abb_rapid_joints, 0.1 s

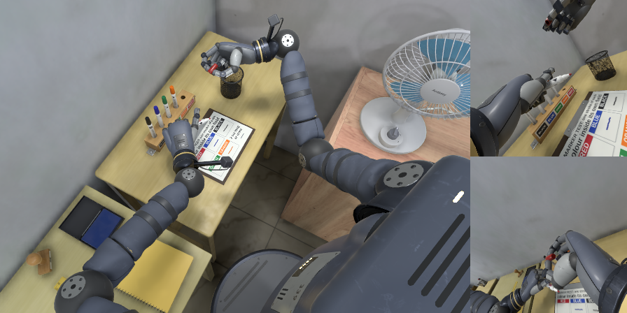R joints 34 15 22 84 77 -90 25, 598 -241 252, -9 97 -21, 100 8 -3, 2, tips 17 34 106, 18 57 109, 7 45 62, -10 42 56, -22 42 51. L joints 68 13 -100 90 -15 -49 101, 597 -136 97, 50 -36 -78, -70 36 -62, 0, tips 62 -95 83, 23 -43 55, 5 -47 63, -12 -44 55, -29 -45 53. Torso joints 642. Base. Camera 192 112 869, 28 -34 -90, -72 -70 4
T_ROB_R: MoveAbsJ [34.1,15.2,21.7,83.8,77.1,-90.3,25.1], vmax, fine, tool0;
T_ROB_R: g_MoveTo 2.3;
T_ROB_R: Set_thumb [16.7,34.1,105.9];
T_ROB_R: Set_index [18.3,57.4,108.6];
T_ROB_R: Set_middle [6.6,45.4,62.4];
T_ROB_R: Set_ring [-9.9,42.4,56.1];
T_ROB_R: Set_little [-21.9,42.1,51.0];
T_ROB_L: MoveAbsJ [67.9,12.6,-99.9,89.6,-14.8,-48.5,100.5], vmax, fine, tool0;
T_ROB_L: g_MoveTo 0.0;
T_ROB_L: Set_thumb [62.0,-94.7,83.3];
T_ROB_L: Set_index [23.0,-43.4,55.1];
T_ROB_L: Set_middle [5.0,-46.9,63.2];
T_ROB_L: Set_ring [-12.3,-44.4,55.4];
T_ROB_L: Set_little [-29.2,-45.2,52.7];
Set_torso [642.2];
Set_base [0.0,0.0,0.0];

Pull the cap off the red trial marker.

T_ROB_R: MoveAbsJ [34.2,15.2,21.7,83.7,77.1,-90.3,25.2], vmax, fine, tool0;
T_ROB_R: g_MoveTo 0.0;
T_ROB_R: Set_thumb [19.2,44.2,101.8];
T_ROB_R: Set_index [20.6,46.2,102.2];
T_ROB_R: Set_middle [6.6,44.6,62.8];
T_ROB_R: Set_ring [-10.0,42.6,56.1];
T_ROB_R: Set_little [-21.5,42.1,50.9];
T_ROB_L: MoveAbsJ [69.9,12.8,-104.8,90.6,-14.0,-50.5,95.2], vmax, fine, tool0;
T_ROB_L: Set_thumb [60.7,-94.0,84.0];
T_ROB_L: Set_index [23.1,-44.2,54.6];
T_ROB_L: Set_middle [5.0,-49.3,59.1];
T_ROB_L: Set_ring [-12.2,-45.1,53.5];
T_ROB_L: Set_little [-29.3,-45.8,52.9];
